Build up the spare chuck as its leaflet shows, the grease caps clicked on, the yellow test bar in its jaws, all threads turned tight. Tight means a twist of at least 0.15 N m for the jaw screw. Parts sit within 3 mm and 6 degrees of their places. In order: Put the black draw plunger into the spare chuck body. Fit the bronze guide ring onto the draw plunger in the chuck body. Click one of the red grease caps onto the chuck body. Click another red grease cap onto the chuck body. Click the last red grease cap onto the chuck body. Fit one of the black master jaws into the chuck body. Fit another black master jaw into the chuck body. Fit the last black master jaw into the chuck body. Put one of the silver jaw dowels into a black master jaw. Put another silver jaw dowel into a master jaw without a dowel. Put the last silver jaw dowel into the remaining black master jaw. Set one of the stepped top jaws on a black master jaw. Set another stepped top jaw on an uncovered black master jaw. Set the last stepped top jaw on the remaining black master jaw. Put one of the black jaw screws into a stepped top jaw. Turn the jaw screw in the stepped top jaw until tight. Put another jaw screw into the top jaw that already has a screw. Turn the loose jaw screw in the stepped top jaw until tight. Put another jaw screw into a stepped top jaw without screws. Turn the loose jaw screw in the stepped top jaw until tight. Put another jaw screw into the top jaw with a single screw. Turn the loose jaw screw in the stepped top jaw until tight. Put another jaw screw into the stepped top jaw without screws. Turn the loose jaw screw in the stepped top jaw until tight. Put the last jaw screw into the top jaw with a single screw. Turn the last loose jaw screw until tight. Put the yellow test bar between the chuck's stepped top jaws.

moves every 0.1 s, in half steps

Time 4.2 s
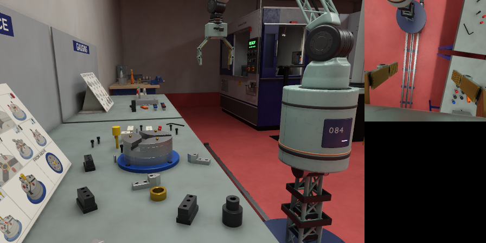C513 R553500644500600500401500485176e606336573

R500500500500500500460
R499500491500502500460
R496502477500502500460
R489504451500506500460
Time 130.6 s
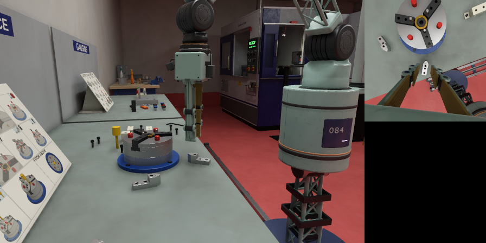C513 R511553438499600500535500594041e554361461

R511550500
R503522499
hold
hold
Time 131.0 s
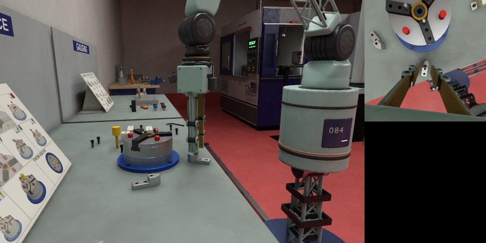C513 R512560438500600500535500594041e550365458

hold
hold
hold
hold
R500516500
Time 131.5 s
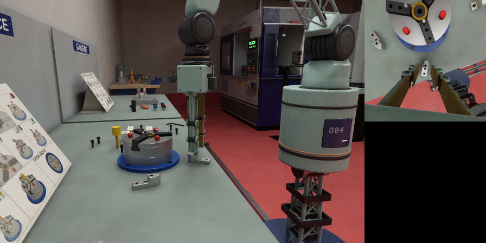C513 R512560438500600500535500594041e550365459

R500532500500502500500
R500544500
R500544500
R500532500
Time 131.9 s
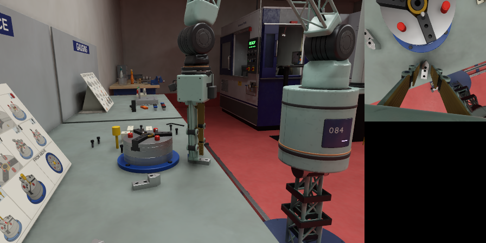C513 R512568438500600500536500593041e545371456

R500518500
hold
hold
R500500500
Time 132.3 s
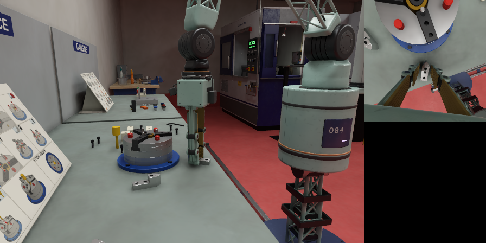C513 R512570438500600500536500593041e544373455

R500500500500500500473
hold
hold
hold
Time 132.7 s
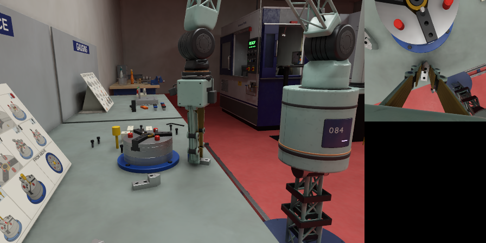C513 R512570438500600500536500593024e544373455

hold
hold
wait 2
R500488500
R500472500
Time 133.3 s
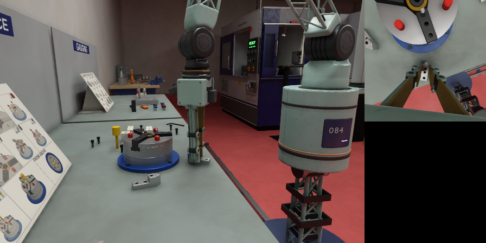C513 R512569438500600500536500593023e544372456

R499444502
R495422502501498498500
R484404502501492498500
R473402504501486498500
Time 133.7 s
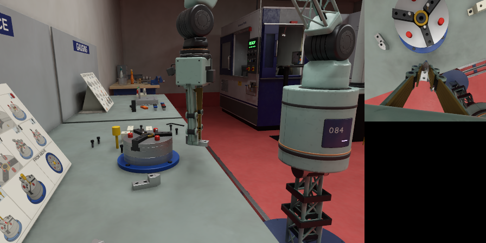C513 R510552438500600500533500595023e553362461

R453408509503478499500
R434420515500470500500
R417442519500462500500
R406466521500456500500
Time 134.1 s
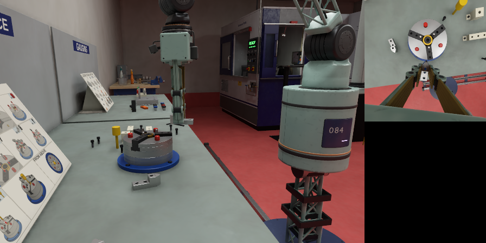C513 R496537442501600500509500600023e557355469

R408492520502456501500
R418512517501462503500
R446524511500474504500
R472524506500488506500
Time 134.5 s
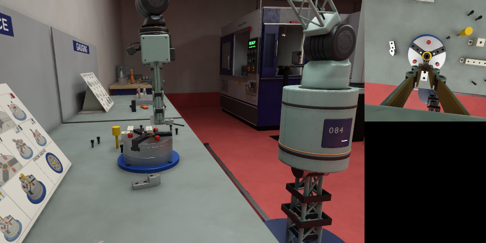C513 R482540445502600500486500599023e548362472

R492516503500496506500
R500504500
hold
hold
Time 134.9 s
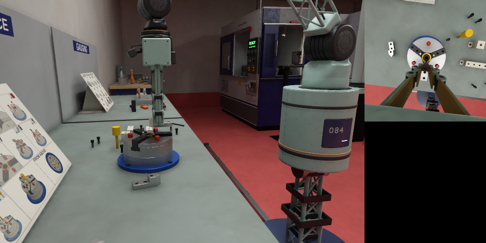C513 R481541445500600500485500599023e548362471

hold
hold
hold
R500504500
R500508500
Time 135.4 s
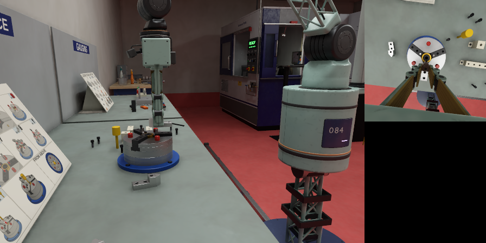C513 R481541445500600500485500599023e547362471

R500512500
R499510502
R500508500
R500504500
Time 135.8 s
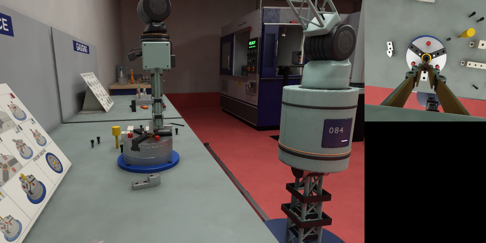C513 R481544445500600500485500599023e546364471

R500502500
hold
hold
hold
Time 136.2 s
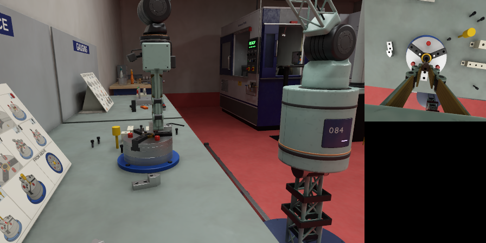C513 R481544445500600500485500599023e546364471

R500506500
R500512500
R500514500
R500508500
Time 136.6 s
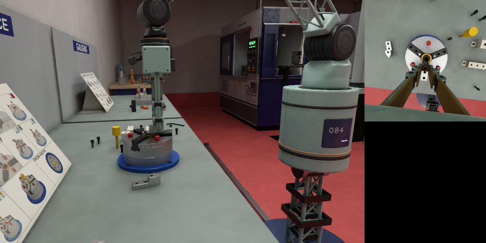C513 R481546445500600500485500599023e545365470

hold
hold
R500502500500500500510
hold
hold
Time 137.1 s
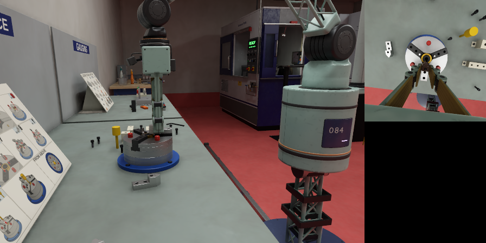C513 R481547445500600500485500599032e544366470

hold
hold
hold
R500492500
R500482500
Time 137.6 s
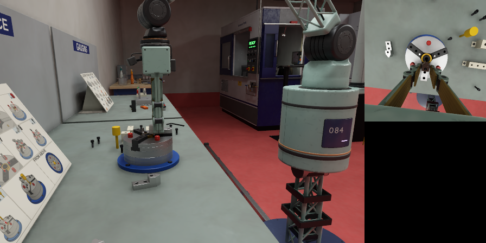C513 R481546445500600500485500599034e545365470

R500470500
R501462496500500500507
R499462480500498500500
R497466458500494500500
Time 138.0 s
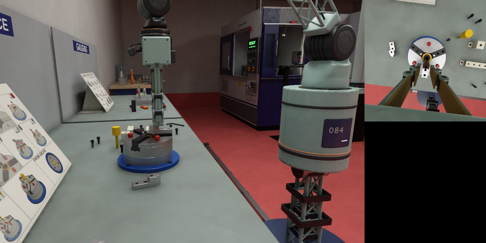C513 R481539443500600500484500599040e549361471

R497480426501490498500
R495494399501486498500
R495512384501484498500
R495528382500484500500
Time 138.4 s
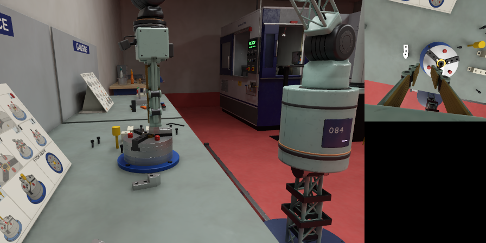C513 R480537425501600501475499597041e550365460

R495546388497486501500
R496560397497486501500
R496578419497488501500
R498586441495492502500
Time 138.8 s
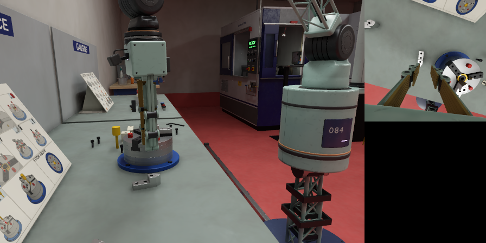C513 R479549404502600503466498594041e546377445

R498574467
R498550488
R499524497
hold
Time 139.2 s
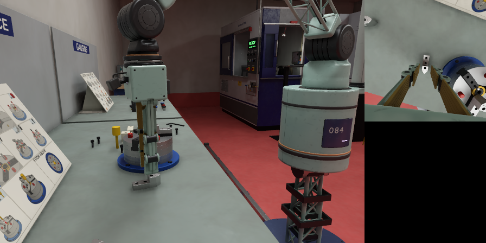C513 R479560399501600501464500593041e542385440

hold
hold
R500502500500500500500
hold
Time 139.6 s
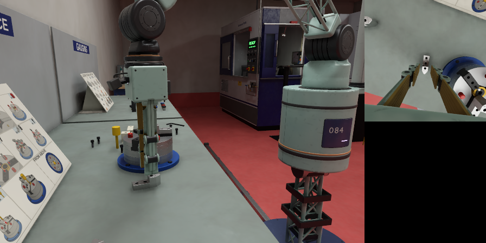C513 R479560399500600500465500593041e542385441

R502500501
hold
hold
hold
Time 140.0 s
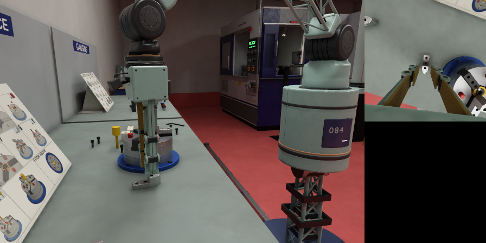C513 R479560399500600500464500593041e542384441

R499514502
R499530502
R498546499
R500546500
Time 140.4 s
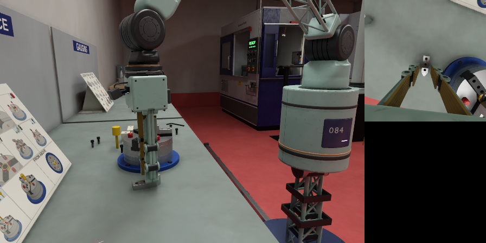C513 R479567399501600500464500593041e540388439

R500532500
R500516500
hold
hold
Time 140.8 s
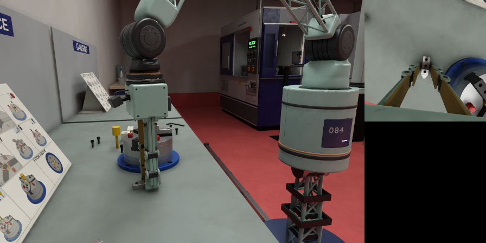C513 R479570399500600500465500593041e538391438

R500502500
R500500500500500500473
hold
hold
hold
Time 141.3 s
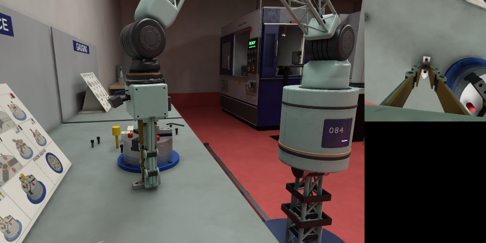C513 R479570399500600500464500593023e538391438

hold
hold
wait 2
R500488500
R499470502500502500500
